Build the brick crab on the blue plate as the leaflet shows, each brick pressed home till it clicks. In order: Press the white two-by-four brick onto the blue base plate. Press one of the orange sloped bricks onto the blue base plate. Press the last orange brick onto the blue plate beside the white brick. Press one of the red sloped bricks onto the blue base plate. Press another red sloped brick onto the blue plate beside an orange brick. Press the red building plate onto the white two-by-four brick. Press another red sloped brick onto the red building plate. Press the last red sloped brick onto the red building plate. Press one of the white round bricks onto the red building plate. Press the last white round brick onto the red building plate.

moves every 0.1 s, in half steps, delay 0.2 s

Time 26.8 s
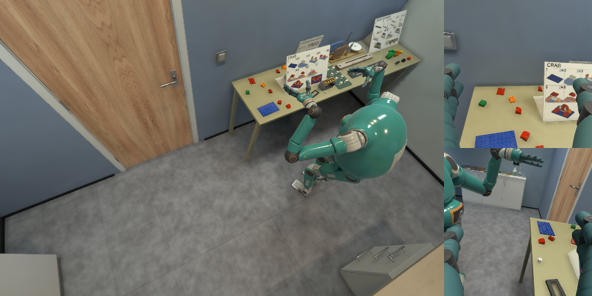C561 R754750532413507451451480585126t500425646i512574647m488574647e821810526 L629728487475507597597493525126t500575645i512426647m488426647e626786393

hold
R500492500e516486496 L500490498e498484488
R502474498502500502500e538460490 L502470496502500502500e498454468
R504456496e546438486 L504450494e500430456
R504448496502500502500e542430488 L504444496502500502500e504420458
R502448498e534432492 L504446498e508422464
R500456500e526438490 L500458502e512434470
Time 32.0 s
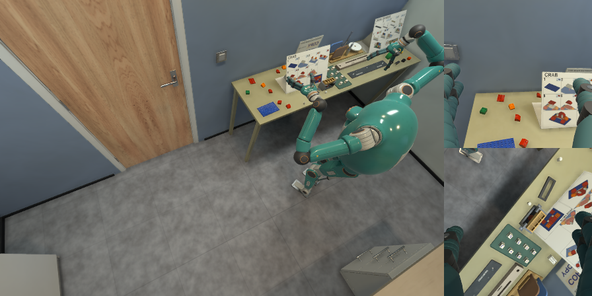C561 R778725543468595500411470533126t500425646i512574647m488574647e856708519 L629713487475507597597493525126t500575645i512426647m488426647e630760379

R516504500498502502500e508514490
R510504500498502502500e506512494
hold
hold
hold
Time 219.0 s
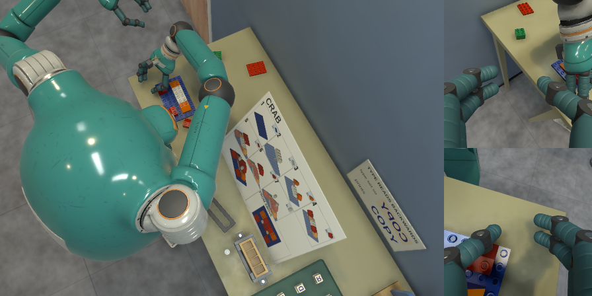C572 R439776401442576469435480573037t500472645i512526647m488526646e499706354 L437741443575564485481500402045t500531646i512469646m488470647e339730408

R500446500
R500448500e514462502
R500466500e508472502
R500488500e502490500
R500498498
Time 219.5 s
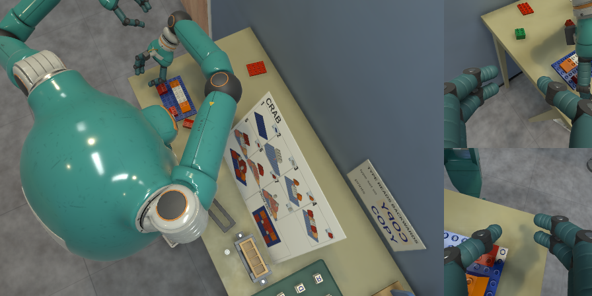C572 R439762401443576469435480573037t500472645i512526647m488526646e503697354 L437741443575564485481500402045t500531646i512469646m488470647e339730408

hold
hold
hold
Rt500494502i500506502m500506502
Rt500480505i500520504m500520504
Rt500467504i500532503m500532503
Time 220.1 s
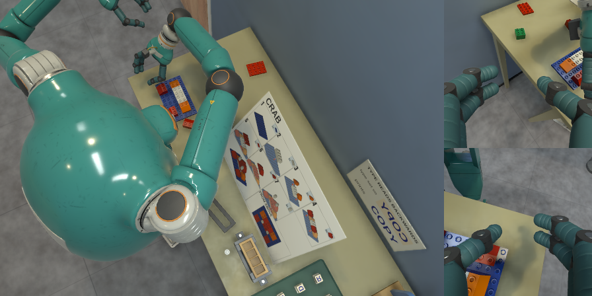C572 R439761401442576469435480573037t500472645i512526647m488527646e504697354 L437741443575564485481500402045t500531646i512469646m488470647e339730408

Rt500462499i500540498m500540498
Ri500531496m500530496
Rt500482495m500518496
Rt500491497
hold
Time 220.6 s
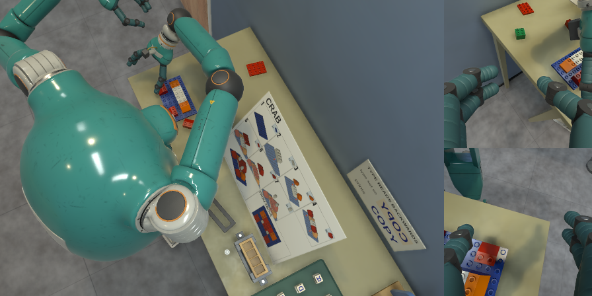C572 R439762401442576469435480573122t500431648i512570648m488570648e504697354 L437741443575564485481500402045t500531646i512469646m488470647e339730408

Rt500503500i500497500m500497500
R512502502502502496500t500513500i500488500m500488500
R526502506502506492500m500488500
R552504510504512486500t500510499i500490499m500489499
R572506512506516482500t500507499i500490499m500489499
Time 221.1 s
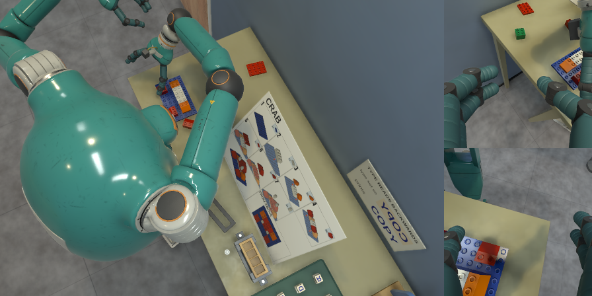C572 R441762401444577471435481574116t500433646i512566647m488566647e505696354 L437741443575564485481500402045t500531646i512469646m488470647e339730408

R590506516508520478500t500506500i500489500m500489500
R600508518508524474500t500505500i500488500m500488500e542460482
R606508520506524472500t500506500i500488498m500487496e534458482
R606508520506524470500t500507500i500488494m500488493e528464484
R604512518506524470500t500508500i500489491m500494496e524472486
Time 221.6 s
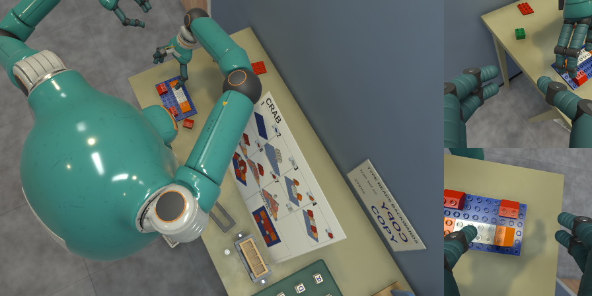C572 R463764406456588485446488583089t500444646i512550647m488549646e516687349 L437741443575564485481500402045t500531646i512469646m488470647e339730408

R604508520506524470500t500509499i500494493m500495493e516474490
R604508522502522470500t500509495i500497495e504484496
R604508522500522472500t500510492m500498496e498490500
R604508522500518474500t500506496i500498499m500498499e496498502
R604504522500514476500t500507503i500494499m500494499e494508504
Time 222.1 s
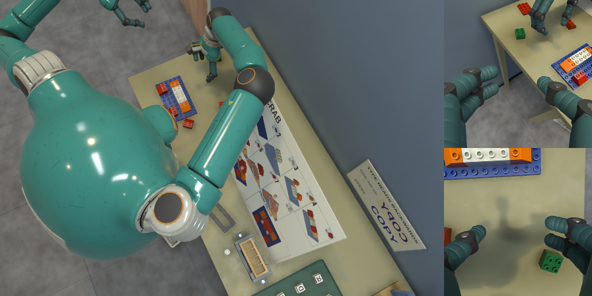C572 R492767412480598495464497593063t500457643i512537637m488536637e520682347 L437741443575564485481500402045t500531646i512469646m488470647e339730408

R604504520502510480500t500499500i500501500m500500501e496518504
R602504518504506486500t500502498i500499500m500499500e498524500
R592506516504504490500t500506495i500497499m500497499e500528502
R574510512504502492500t500500495i500502500m500502500e496530504
R548514508502502494500e496526504
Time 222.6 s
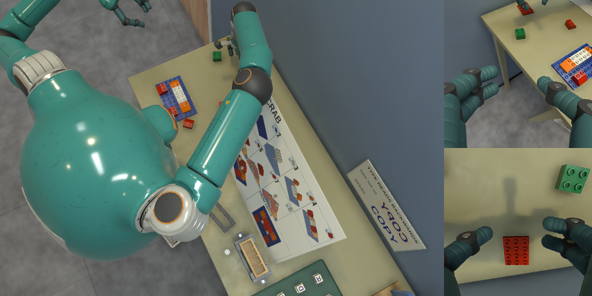C572 R521768417496600498474501596055t500463640i512535636m488534637e519687348 L437741443575564485481500402045t500531646i512469646m488470647e339730408

R528508506e494516502
R510512500500500498500e496514502
hold
hold
R498504500
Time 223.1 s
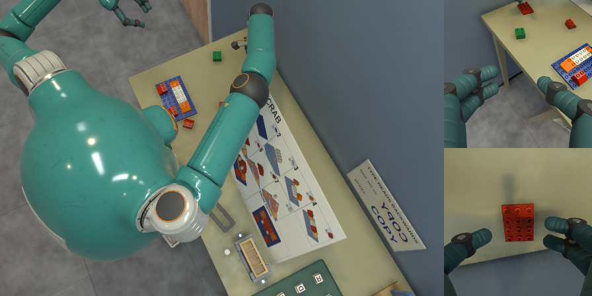C572 R530771419500600500475500597057t500462635i512536636m488536637e518691348 L437741443575564485481500402045t500531646i512469646m488470647e339730408

hold
R500502500
R498520500
R498542500502500500500
R498548500
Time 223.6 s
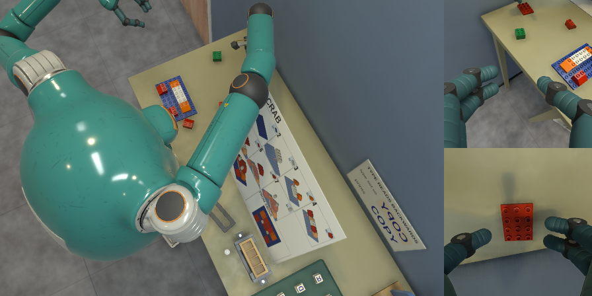C572 R530773419500600500475500597057t500462635i512536636m488536637e517693349 L437741443575564485481500402045t500531646i512469646m488470647e339730408

R500536500
R500526500
R500518500
hold
hold
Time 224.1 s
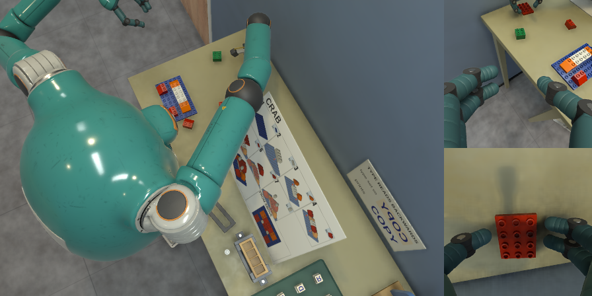C572 R530782419500600500475500597057t500462635i512536636m488536637e515700349 L437741443575564485481500402045t500531646i512469646m488470647e339730408

hold
R500504500500502502500t500504496i500495495m500496494
R502506498t500505494i500495494
R500508498i500495495m500496495
R500508500t500502497i500496498m500496498
R500508500t500501499i500496499m500496499
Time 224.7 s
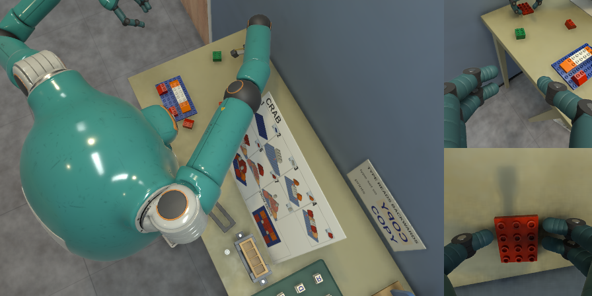C572 R530783419499600500476499597049t500466631i512532632m488532632e515701349 L437741443575564485481500402045t500531646i512469646m488470647e339730408

R500506500t500502500i500495500m500495500
Rt500503500i500495500m500495500
R500500500t500499502i500498500m500495500
Rt500500501m500499499
R500498500t500503500i500498499m500499499
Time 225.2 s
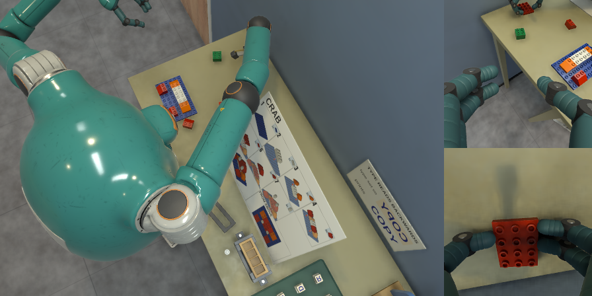C572 R530784419499600500476499597042t500468629i512527631m488527631e514703349 L437741443575564485481500402045t500531646i512469646m488470647e339730408

hold
R500496500t500504498m500498499
R500496500
R500494500t500504498i500496499m500496499
R500492500t500505498i500495499
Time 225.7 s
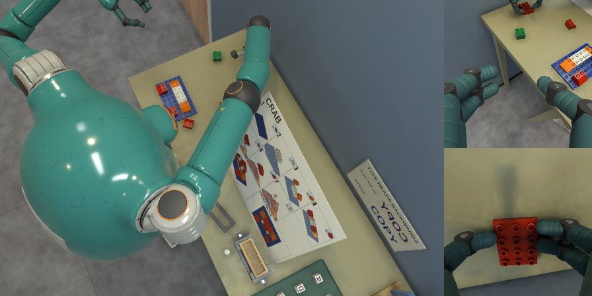C572 R530783419499600500476500597041t500469630i512526630m488527630e515702349 L437741443575564485481500402045t500531646i512469646m488470647e339730408

R500484500m500495499
R498472500498494498500t500506498i500494499
R496458500498488498500
R490450498500478500500e520446494
R484448494500468500500
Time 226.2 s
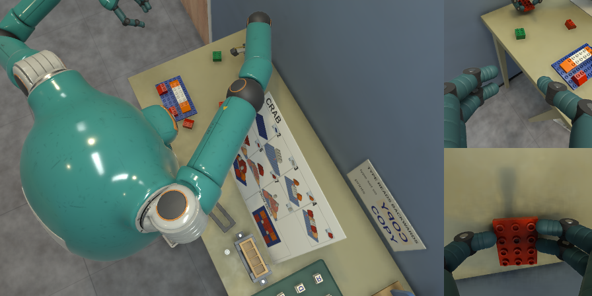C572 R530777419500600500471500596040t500469630i512526631m488526631e517696349 L437741443575564485481500402045t500531646i512469646m488470647e339730408

R476456490498464498500
R470466490498462498500
R464472488498462500500
R456476482498462500500
R446478476498462500500
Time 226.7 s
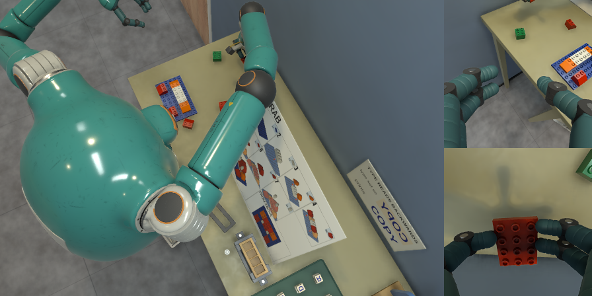C572 R523766416501600500442501581040t500469630i512526631m488526631e522683346 L437741443575564485481500402045t500531646i512469646m488470647e339730408

R436480470498462502500e506454490
R424480464498462502500
R416480458498462502500
R408482454498462502500
R406486454498462502500e486462498
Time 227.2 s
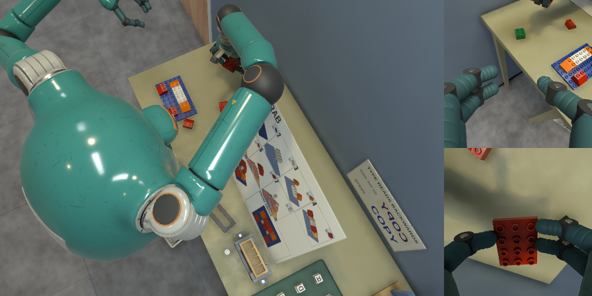C572 R507761409501600499419502558040t500469630i512526631m488526631e524673344 L437741443575564485481500402045t500531646i512469646m488470647e339730408

R408490454500462502500e482466502
R412492456500462502500e484476502
R424496462498462504500e484486504
R434498468498462502500
R446504472500462502500
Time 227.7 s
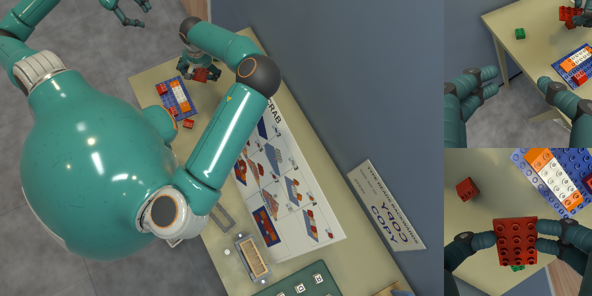C572 R480757395500600500402500522040t500469630i512526631m488526631e520663343 L437741443575564485481500402045t500531646i512469646m488470647e339730408

R454508476500462502500
R464512482500462502500
R470516484500462500500
R474522486500462500500e488512512
R480530490500462500500e488514512
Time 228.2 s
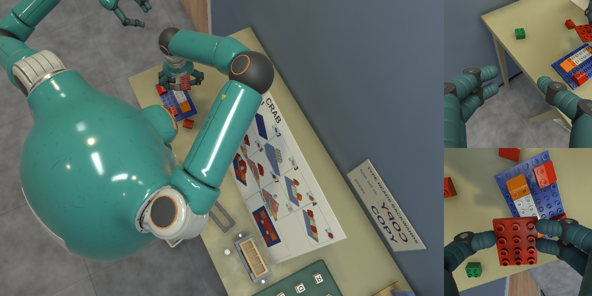C572 R468760389500600500401500486040t500469630i512526631m488526631e517665345 L437741443575564485481500402045t500531646i512469646m488470647e339730408

R486540492500468500500
R490546496500474500500
R496540498500484500500
R500528498
R500514500500498500500
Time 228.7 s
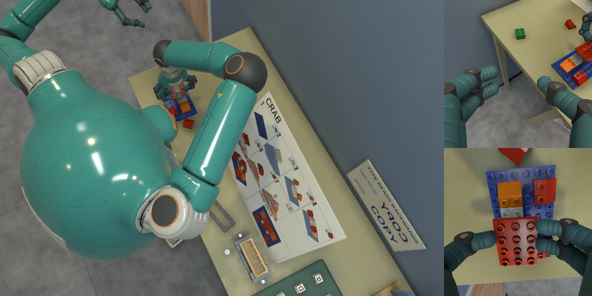C572 R465770387500600500408500460040t500469630i512526631m488526631e514671349 L437741443575564485481500402045t500531646i512469646m488470647e339730408

hold
R500500500
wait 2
R500508498498500502500
R498516498498502504500
R498516498
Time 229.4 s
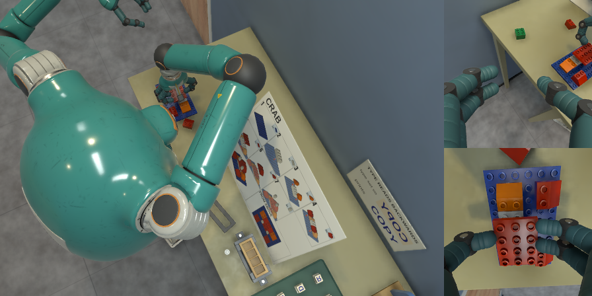C572 R465772387499600499409499459040t500469630i512526631m488526631e514673349 L437741443575564485481500402045t500531646i512469646m488470647e339730408

R500510500
R500506500
hold
hold
hold
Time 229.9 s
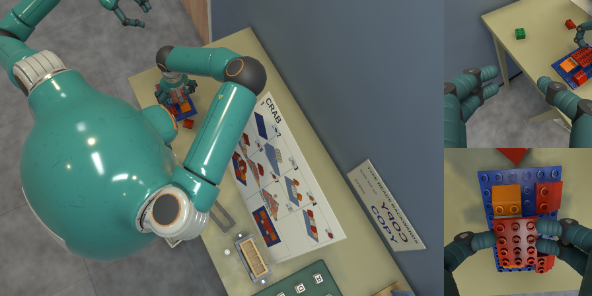C572 R464775387498600499408498460040t500469630i512526631m488526631e515675349 L437741443575564485481500402045t500531646i512469646m488470647e339730408

R500502500498498502500t500508497i500493497m500494499
Rt500509496
R500502500i500492497m500493499
R500502500
R500504500
R500506500
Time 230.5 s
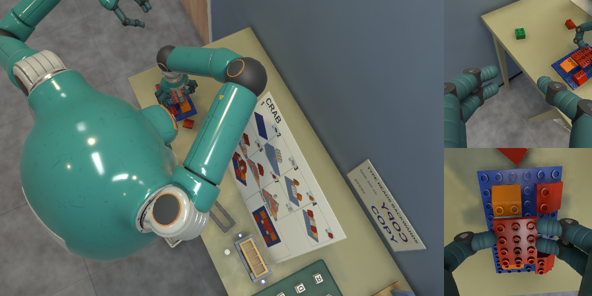C572 R465775387497600498409497459040t500469630i512526631m488526631e515676349 L437741443575564485481500402045t500531646i512469646m488470647e339730408

R500510500
R500514500
R500520500
R500522500
R500520500t500508499m500492497
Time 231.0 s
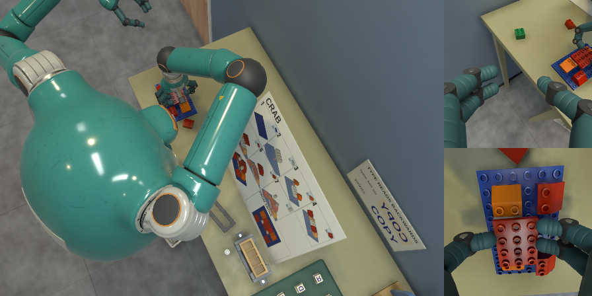C572 R465777387497600499409497459041t500469628i512526631m488527631e515677349 L437741443575564485481500402045t500531646i512469646m488470647e339730408

hold
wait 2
R502512500t500506500i500494499m500494499
R502508500t500502500i500498500m500498500
R502504500t500499499i500501500m500501500e494496502
R502502500t500498499i500502500m500502500
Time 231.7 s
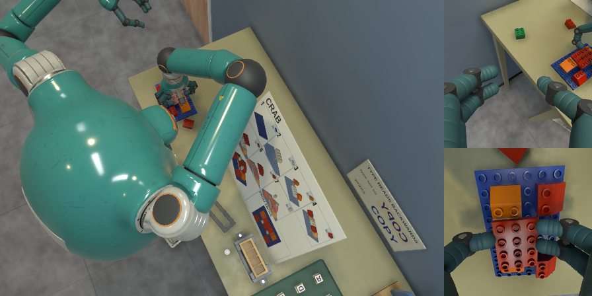C572 R464777387497600499409497459041t500468628i512526630m488526630e515678349 L437741443575564485481500402045t500531646i512469646m488470647e339730408

R500500500t500497501i500504500m500504500
Rt500495505i500505500m500505501
Rt500495507i500509506m500509507
Rt500497507
Ri500505505
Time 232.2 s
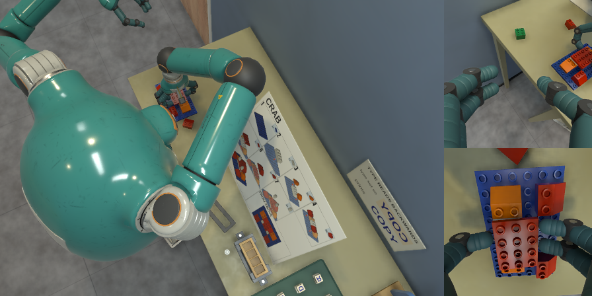C572 R464777387497600498409497459052t500463631i512532632m488532632e514677350 L437741443575564485481500402045t500531646i512469646m488470647e339730408

R500498500
R500488500i500500501
R500478500
R500472500
R498474500
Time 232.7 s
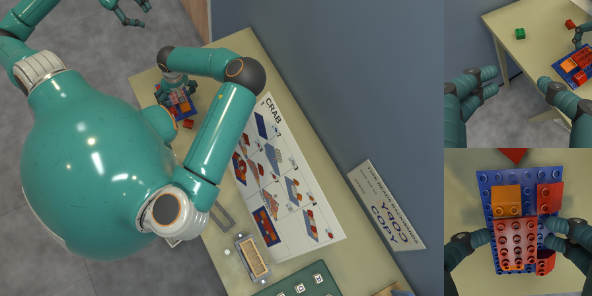C572 R464774387497600498409497460058t500462636i512537637m488537637e515675349 L437741443575564485481500402045t500531646i512469646m488470647e339730408

R484482508
R468492514
R458500518
R460506518
R476512510e474508512
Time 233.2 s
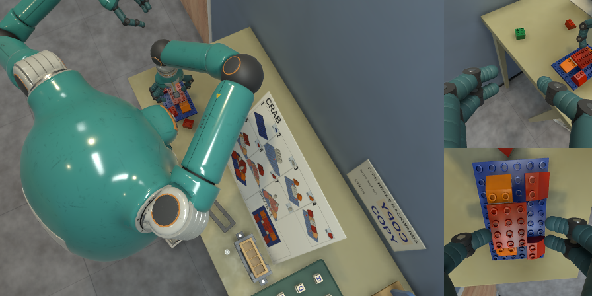C572 R459770389497600498409497459058t500462636i512537637m488537637e511674351 L437741443575564485481500402045t500531646i512469646m488470647e339730408

R492518502
R500514500
R500510500
R500510500
R500516500
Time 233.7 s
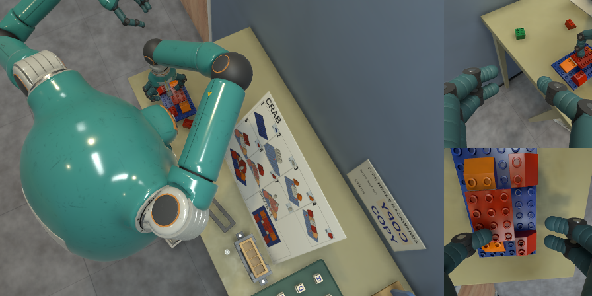C572 R455773391497600498409497460056t500463635i512537637m488537637e507676352 L437741443575564485481500402045t500531646i512469646m488470647e339730408

R502518498t500498502
R502518498t500497502
R502518498t500496503
Rt500495504
hold
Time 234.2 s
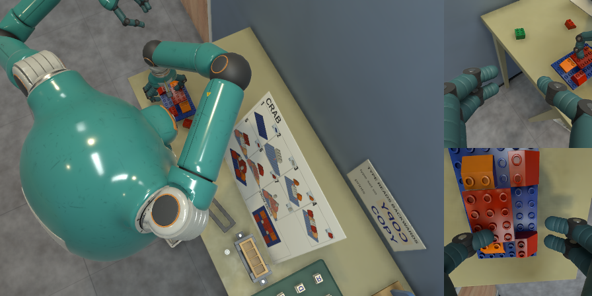C572 R455775391498600499408498460055t500465633i512537637m488537637e507677353 L437741443575564485481500402045t500531646i512469646m488470647e339730408

Rt500494505
Rt500493505
R500522496t500492505
R500526498
R500528496
hold
R500524496
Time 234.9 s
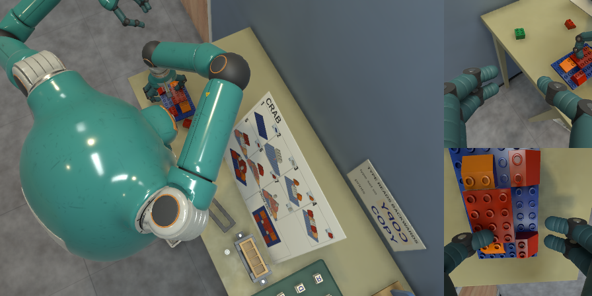C572 R456775391499600500408499460055t500465633i512537637m488537637e506677353 L437741443575564485481500402045t500531646i512469646m488470647e339730408

Rt500493505
hold
R498516496
R496508496
R496500496
R496494498
R498490498
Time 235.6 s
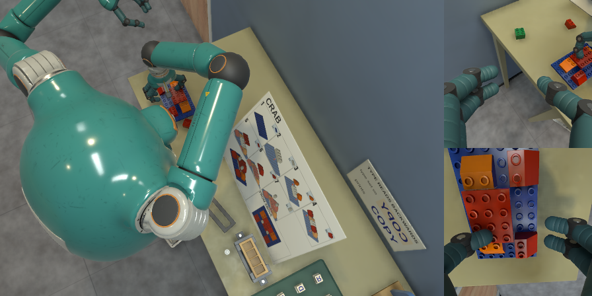C572 R455774391499600499409499460057t500462635i512537637m488537637e506677353 L437741443575564485481500402045t500531646i512469646m488470647e339730408

R500486498t500498501
R502484500t500503499
R502484500500502502500t500504498
R502476498500508504500e508482494
R504464496500514506500e516472488
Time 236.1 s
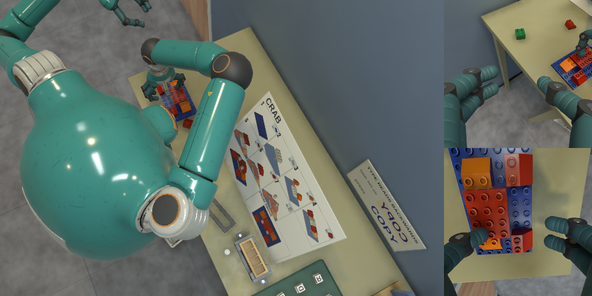C572 R455771391497600498409497460060t500460638i512537637m488537637e508675352 L437741443575564485481500402045t500531646i512469646m488470647e339730408

R508462494500524512500e530474482
R510466492500532516500
R514472490498534516500
R514478490498534516500
R514482490496536518500
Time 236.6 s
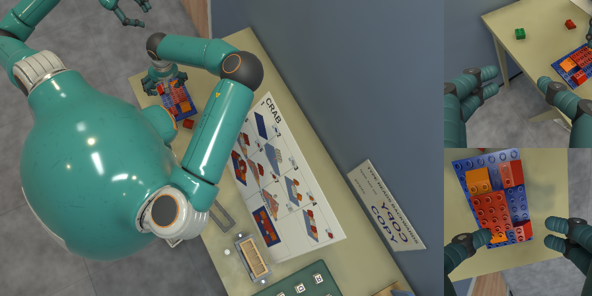C572 R456762389488599500403488479058t500462636i512537637m488537637e516669347 L437741443575564485481500402045t500531646i512469646m488470647e339730408

R514484490496534518500
R516486488496534518500
R516486488496534518500e542496468
R518486488496534520500e542496464
R520486486494532520500e542500462
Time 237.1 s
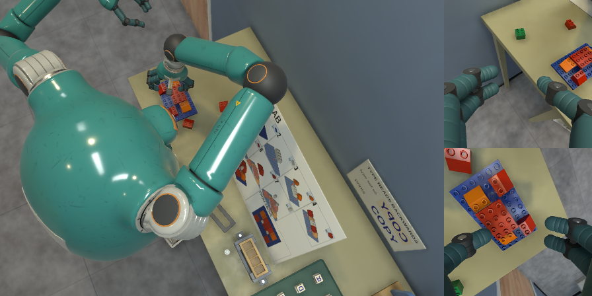C572 R460757387472596503405472512058t500462636i512537637m488537637e528668339 L437741443575564485481500402045t500531646i512469646m488470647e339730408

R520484486494532520500
R522486484494532520500
R524484484494532522500
R524482484494532522500
R528480482494532520500
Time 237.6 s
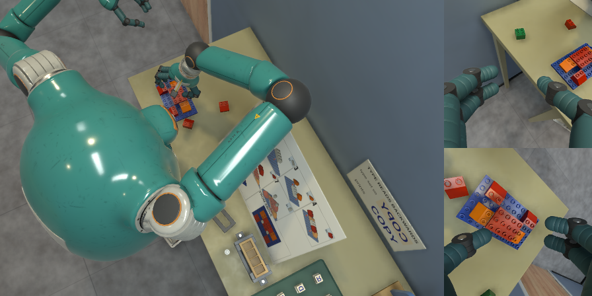C572 R466752383457590510420457541058t500462636i512537637m488537637e540669328 L437741443575564485481500402045t500531646i512469646m488470647e339730408

R530476480494530520500
R534472476494530522500e540500434
R540468474494532522500e538496426
R546464472494532520500e536498418
R544462472494530518500e530498416
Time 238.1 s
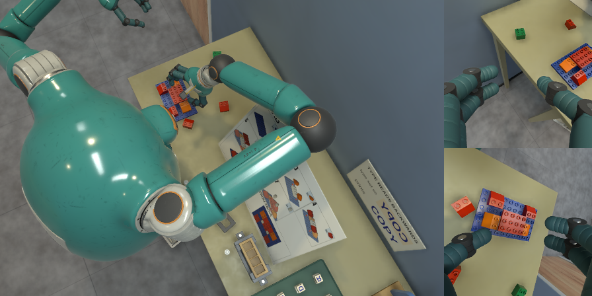C572 R474745378444580520445446564058t500462636i512537637m488537637e551669311 L437741443575564485481500402045t500531646i512469646m488470647e339730408

R528476482496518512500e516500448
R510492494
hold
R500500502500500500500
R504496498500502502500 L502500498t500499500m500501500
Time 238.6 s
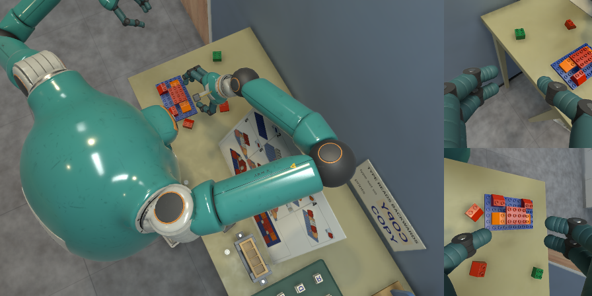C572 R481739373440575528464443574058t500462636i512537637m488537637e555669299 L437741443575564485481500402045t500531646i512469646m488470647e339730408

R526476484498514508500 L508502492500504500500t500495499i500502500m500503499
R552456468494526514500 L516506484502510500500t500499500m500502500
R570442458494534518500 L532508472504518500500
R574438456494534518500e502484382 L544514460504526502500t500501500
R576438458492534516500 L554518452504532502500
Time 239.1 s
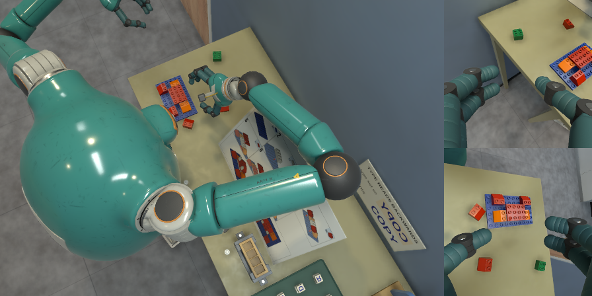C572 R489732369439571534478443579058t500462636i512537637m488537637e558668282 L440742441574564482476501403041t500529645i512471646m488471646e341731410

R576440460492534514500 L560520448506536500500
R574444460490534514500 L562518444506538498500
R570450462490534514500 L562518442506538500500
R564458468490534514500 L564520442506538500500
R558464472488534514500 L564520444506538498500
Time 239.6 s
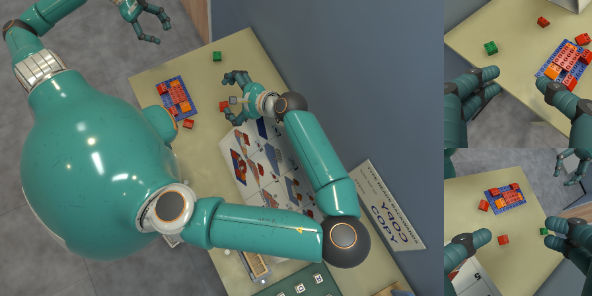C572 R510716358442566548513449585058t500462636i512537637m488537637e554665255 L455747427565566463447505416041t500530645i512471646m488471647e355733420

R556470474488534514500 L562520444506536498500
R554474476488534514500 L562520444506536498500
R550478478488534516500 L562520442506536498500
R548482482488534516500 L564520442504538498500
R548484484488534514500 L564520444504538498500
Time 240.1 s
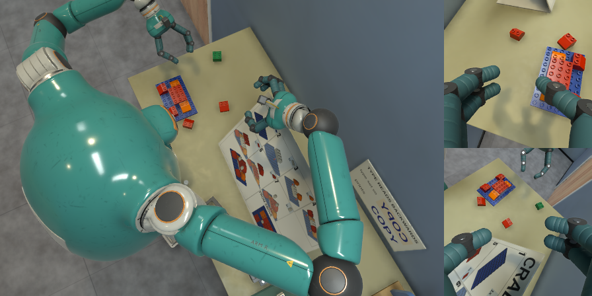C572 R526707351451564559546462580058t500462636i512537637m488537637e548664242 L471753412550568446421510439041t500530645i512471646m488471647e376737428

R550486484490534514500 L562520444506536496500
R550486484490534516500 L562520442506536496500
R552488486490532516500 L562520442504536496500
R558490488490532518500 L562520444504536496500
R562492490490532520500 L560522444504536496500
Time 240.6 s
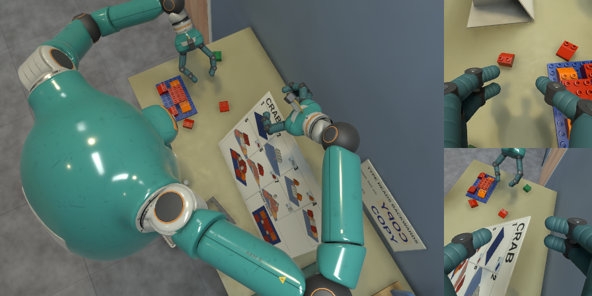C572 R539703347461564566574479564058t500462636i512537637m488537637e544664235 L488758396531569434405514471041t500530645i512471646m488471647e403740428

R564492494492528518500 L552522452504532496500
R562494496492524516500e504496508 L542522460504524496500
R550496500494518512500e504492510 L528520474502516498500
R534496502496512508500 L516516486500508498500
R518500502
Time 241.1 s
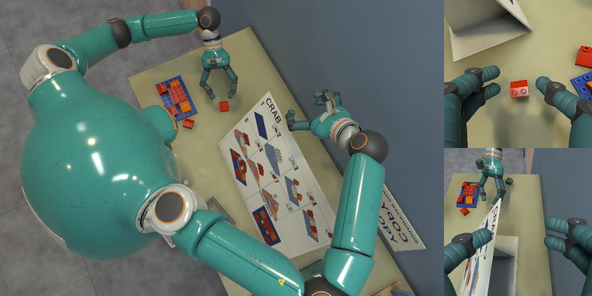C572 R556701345468564570590497544058t500462636i512537637m488537637e545663236 L502764383514570429402518499041t500530645i512471646m488471647e423740423

L500502498500500500500
R500500500
L500500500
L500504502
L494526504500498500500
